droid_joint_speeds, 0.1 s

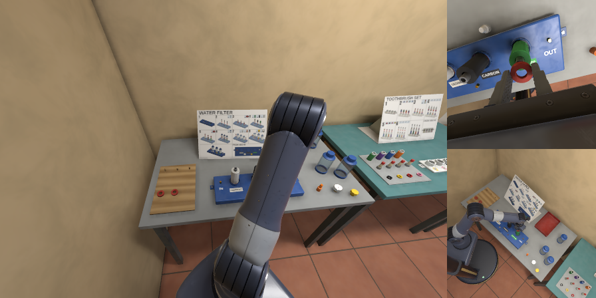R joints 68 40 75 0 66 -35, 250 -465 163, 0 0 -100, -54 -84 -1, 34. Torso joints 527. Base. Camera 6 100 731, 58 -46 -67, -63 -78 0

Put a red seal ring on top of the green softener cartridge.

[-0.02, 0.09, -0.06, -0.02, 0.01, 0.03, 1.00, -0.001, 0.000, 0.000, 0.00]
